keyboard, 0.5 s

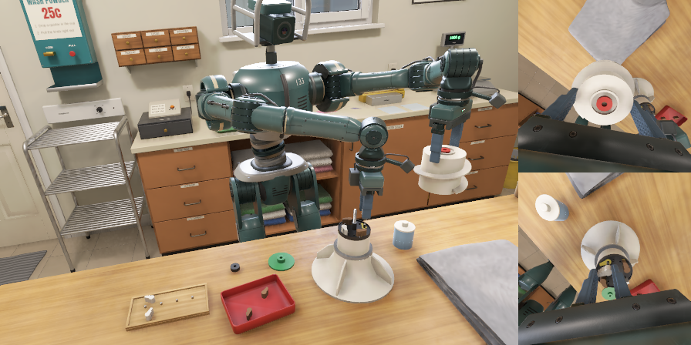R 238 473 738, -2 100 1, -10 1 -100, 25. L 433 338 771, 1 100 0, -76 1 -65, 93. Base. Camera 1508, -3 43 90, 100 7 0

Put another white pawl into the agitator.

R> f20 s1 x3 L> x8
